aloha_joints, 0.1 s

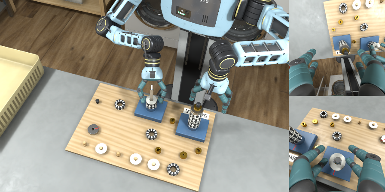R joints 35 30 -56 127 21 -84 133, 459 -22 114, 59 29 -75, 44 -90 0, 56, tips 19 -37 131, 19 36 131, -19 31 131, -19 -32 131. L joints 110 48 -96 100 -75 97 -38, 472 201 261, 0 0 -100, -1 -100 0, 100, tips 19 58 131, 19 -59 131, -19 -59 131, -19 59 131. Torso joints 731. Camera 1116 266 1111, -53 -26 -81, -44 90 0
[1.927, 0.838, -1.670, 1.747, -1.312, 1.692, -0.665, 0.90, 0.019, 0.058, 0.131, 0.019, -0.059, 0.131, -0.019, -0.059, 0.131, -0.019, 0.059, 0.131, 0.609, 0.527, -0.984, 2.215, 0.369, -1.469, 2.313, 0.50, 0.019, -0.037, 0.131, 0.019, 0.036, 0.131, -0.019, 0.031, 0.131, -0.019, -0.032, 0.131, 0.731]

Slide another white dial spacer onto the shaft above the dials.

[1.897, 0.814, -1.675, 1.752, -1.373, 1.624, -0.727, 0.74, 0.019, 0.047, 0.131, 0.019, -0.048, 0.131, -0.019, -0.048, 0.131, -0.019, 0.048, 0.131, 0.622, 0.528, -0.967, 2.237, 0.396, -1.496, 2.305, 0.64, 0.019, -0.044, 0.131, 0.019, 0.044, 0.131, -0.019, 0.044, 0.130, -0.019, -0.044, 0.130, 0.731]
